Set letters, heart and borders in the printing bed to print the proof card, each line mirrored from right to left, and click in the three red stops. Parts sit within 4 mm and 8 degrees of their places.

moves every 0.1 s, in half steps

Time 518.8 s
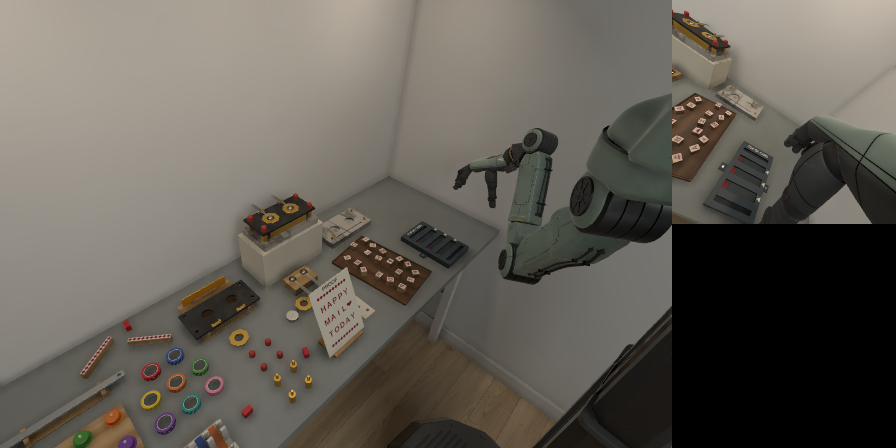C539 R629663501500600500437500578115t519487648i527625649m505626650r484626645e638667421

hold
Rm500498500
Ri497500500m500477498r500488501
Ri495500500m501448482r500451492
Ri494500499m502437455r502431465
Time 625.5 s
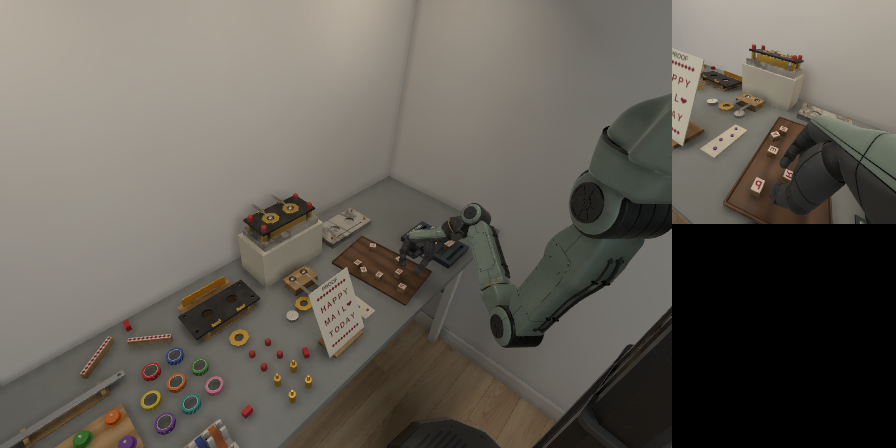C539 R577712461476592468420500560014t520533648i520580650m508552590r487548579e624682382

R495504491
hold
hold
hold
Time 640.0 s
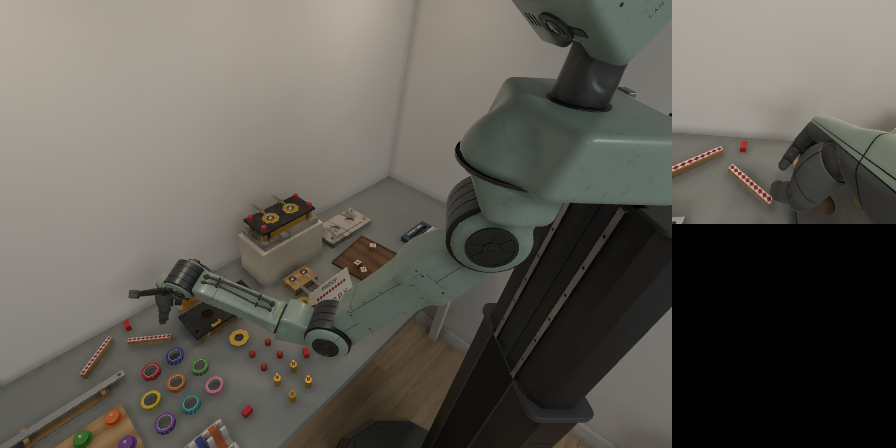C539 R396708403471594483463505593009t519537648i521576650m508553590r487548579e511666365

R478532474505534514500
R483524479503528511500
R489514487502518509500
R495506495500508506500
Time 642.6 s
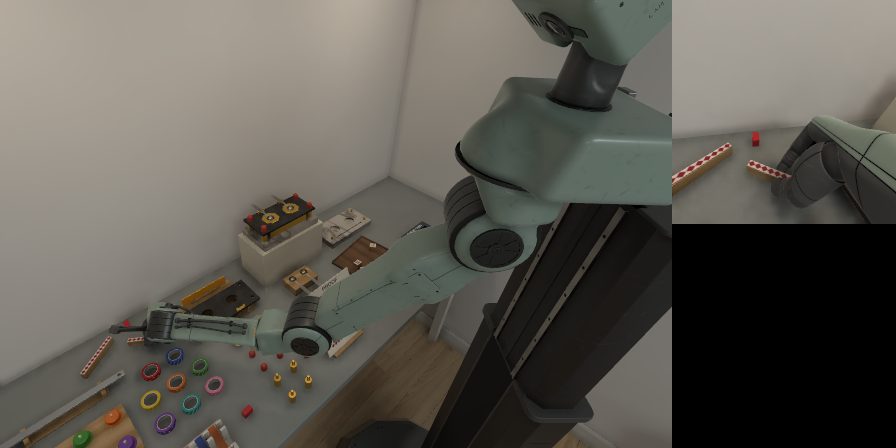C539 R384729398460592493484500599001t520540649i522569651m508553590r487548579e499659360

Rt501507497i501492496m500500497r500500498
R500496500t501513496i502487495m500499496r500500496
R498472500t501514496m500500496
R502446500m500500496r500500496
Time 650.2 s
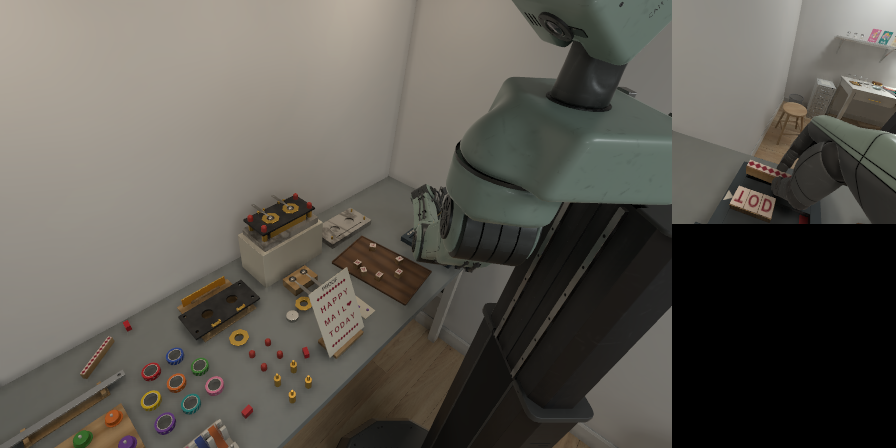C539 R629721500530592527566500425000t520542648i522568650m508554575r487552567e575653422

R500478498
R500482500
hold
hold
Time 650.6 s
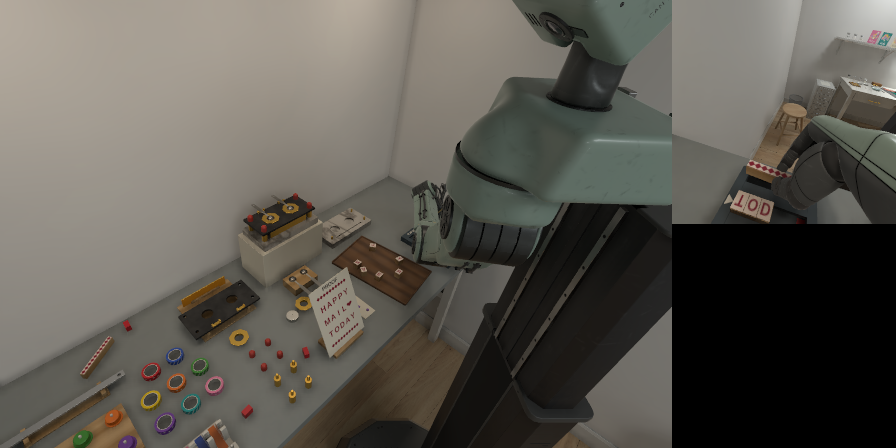C539 R629718500530592527566500425000t520542648i522568650m508554575r487552567e575654421

R500498500
hold
hold
hold
R502516499501498513500
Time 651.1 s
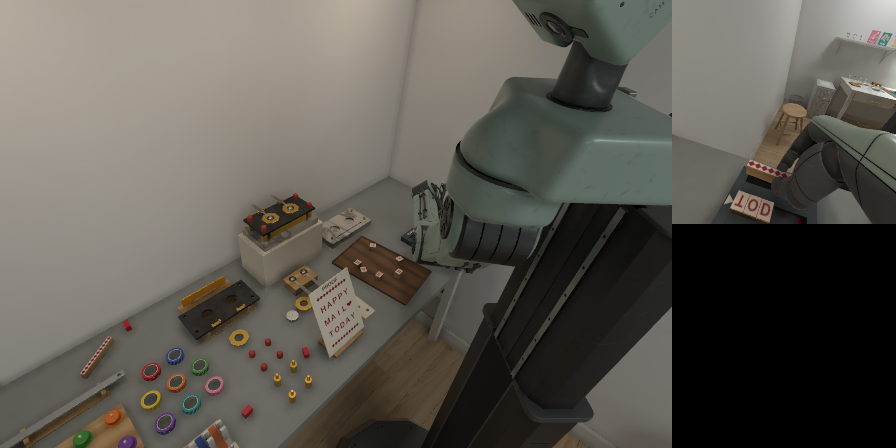C539 R629718500530592527566500425000t520542648i522568650m508554575r487552567e575654421

R503528497500496523500
R503524497500496516500
R502516499
R504508499
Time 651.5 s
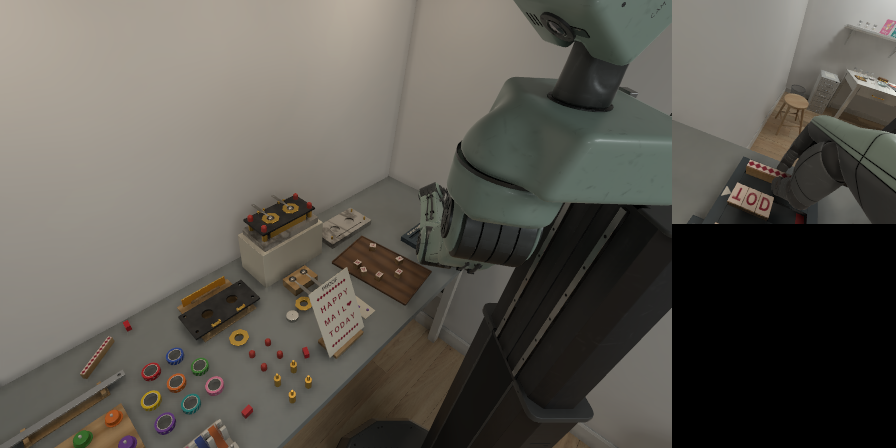C539 R629723499519594527567508426000t520542648i522568650m508554575r487552567e578654420

R508502500
R504502499501500496500
R498502500498500491500
R493504502495498486500
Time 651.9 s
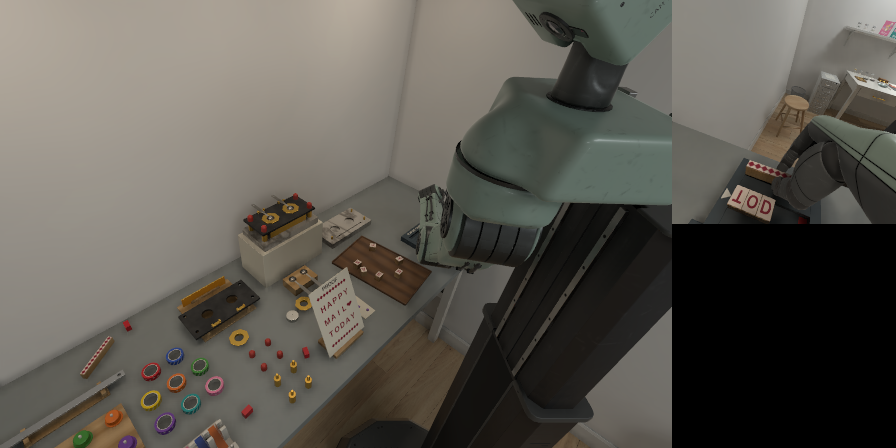C539 R630723499522594527568505426000t520542648i522568650m508554575r487552567e577654421

R493504504494500484500t501512497i502486495
R493506502493500488500
R495502503494500492500
R498500501
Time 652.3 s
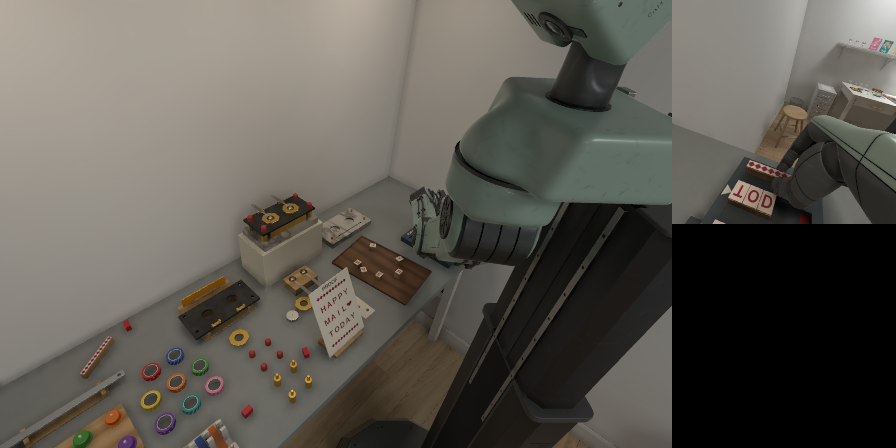C539 R629724500531592522568495427000t520542648i522567650m508554575r487552567e575649426

R498500500498500500500
hold
hold
hold
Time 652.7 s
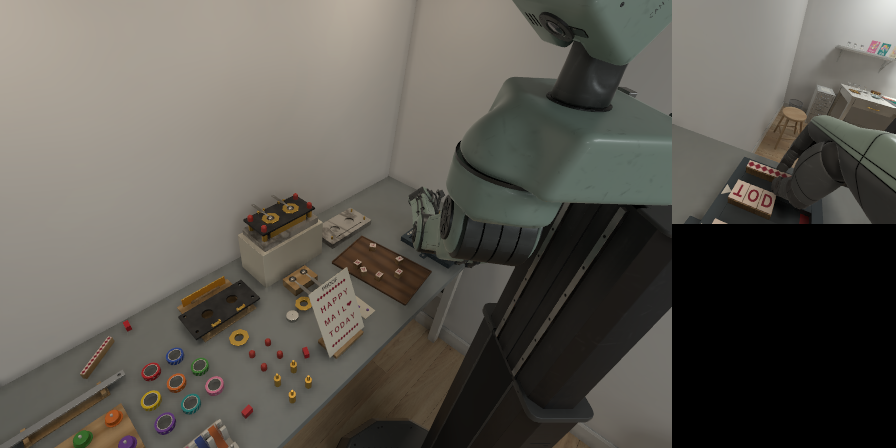C539 R629724500531592522568494427000t520542648i522567650m508554575r487552567e575648426

Rt501506498i501493498
R500502498t500499500i500499500
Ri500501500
hold
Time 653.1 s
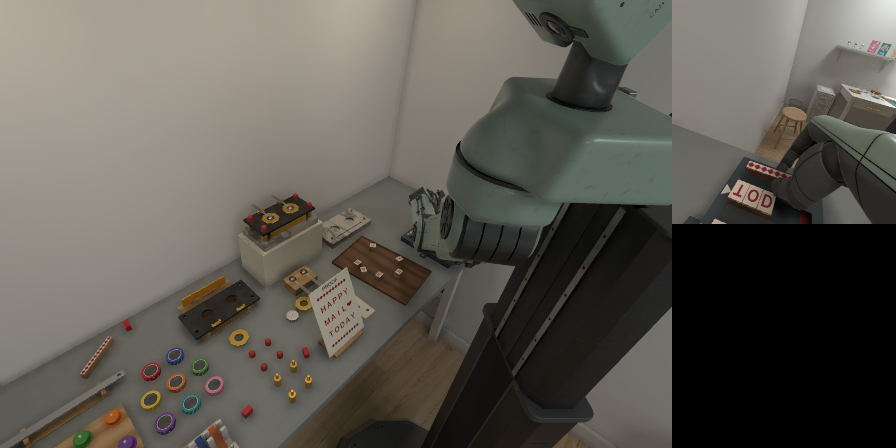C539 R629725500531593522568494427002t520540648i522569651m508554575r487552567e575648426

R500500500t500499500i500501500
Ri500501500
Rt500495500i499505500m500500501r500500501
Rt500494500i499507499m500500502r500498506
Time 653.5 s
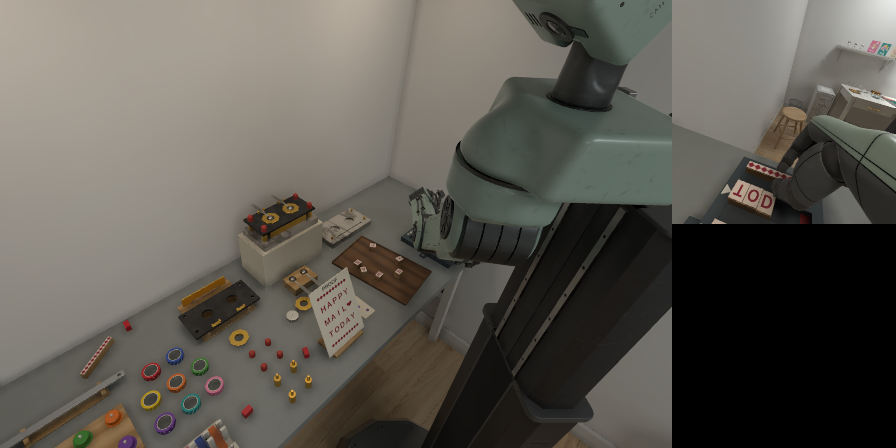C539 R629725500531593522568494427004t520539648i521571651m508554576r487552567e575648427

Rt500493500m500499509r500497508
Rt500493501i500502500m500499506r500497508
Rt500492501m499499509r500499506
R498494501m499500507
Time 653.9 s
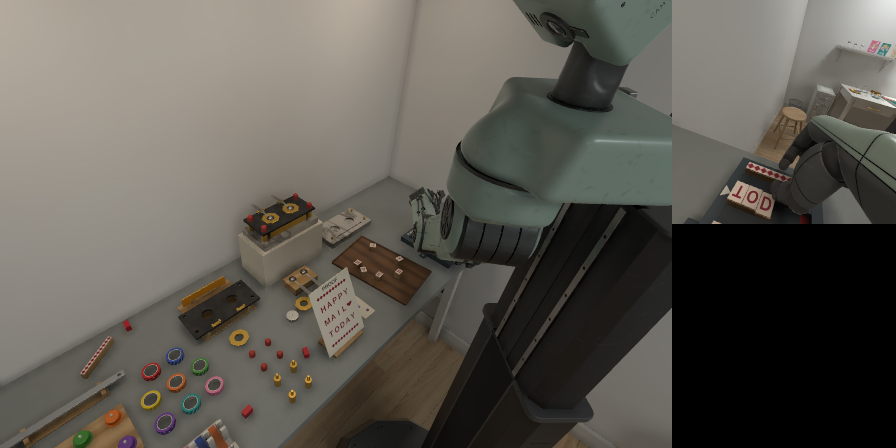C539 R629725500531593522568494427008t520537648i521576650m508552584r487548577e575649426

R498476501t499492502r500500502
R491452504t499493502r500500501
R476426504496496501500
R453418505491490502500t500504500
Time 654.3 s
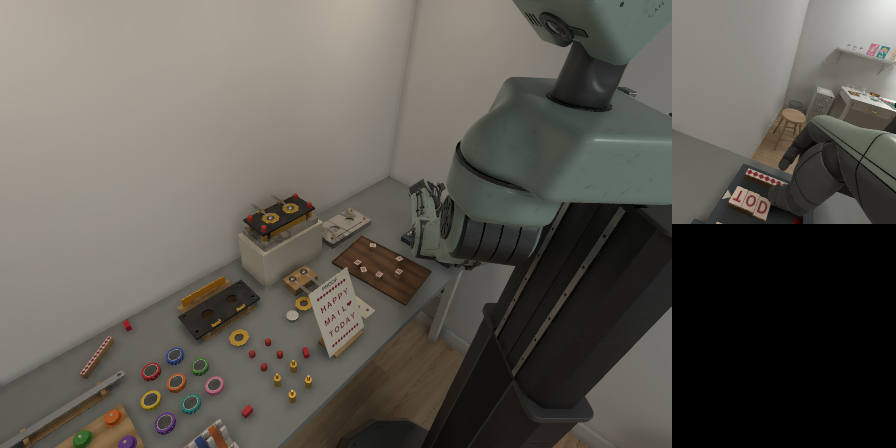C539 R628717500531593522568494427015t519529649i521576650m508552589r487548579e574652423

R418436508486482505500t500507499
R391464508483474508500
R378488509483470510500
R374500508483470512500
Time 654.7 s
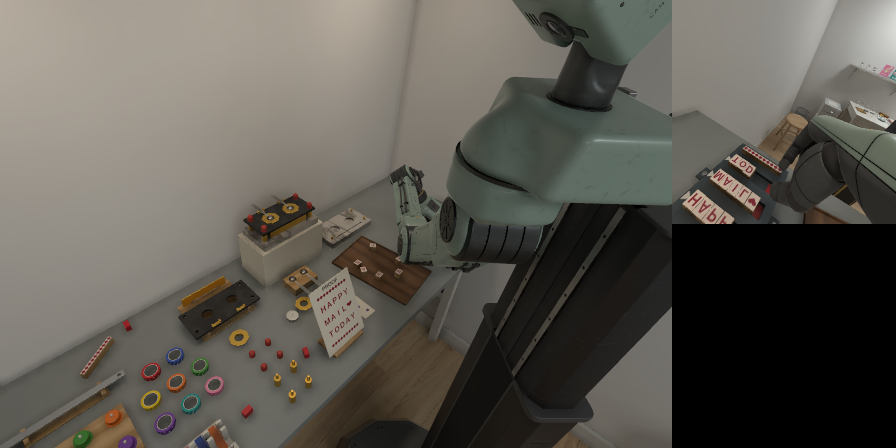C539 R608706502523596516579491439009t519535649i521576650m508553589r487548579e565655421

R375506506483468512500
R375508504484466513500
R376510502486466513500
R376512502486468513500
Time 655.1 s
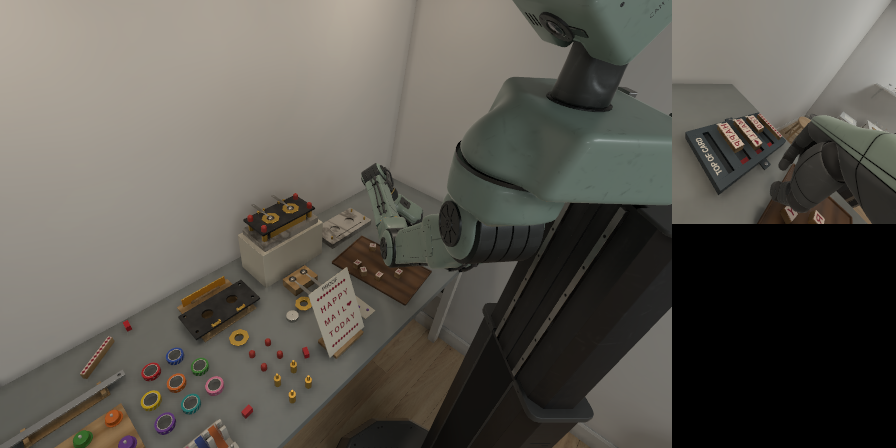C539 R577707503510599508593493465009t519536649i521576650m508553589r487548579e554655420

R382516501486468513500
R397516501491470512500
R421516501494476509500
R449516499496484507500
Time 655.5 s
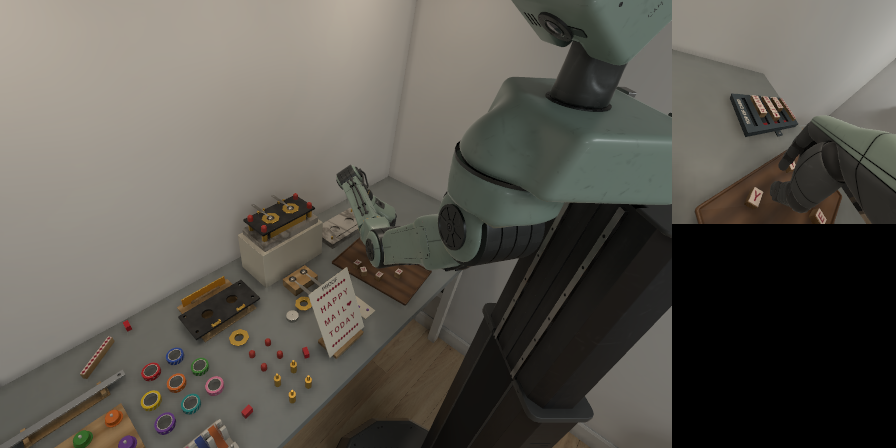C539 R554711502502600501599498486009t519536649i521576650m508553589r487548579e545654419

R477508500
hold
hold
hold
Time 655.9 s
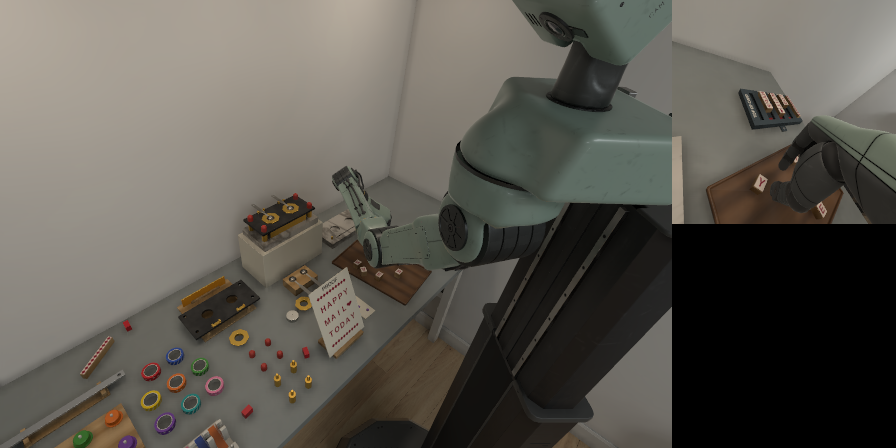C539 R551712503500600500599500489009t519536649i521576650m508553589r487548579e544654419

R500500498
hold
hold
R500528506t500499500i499501500
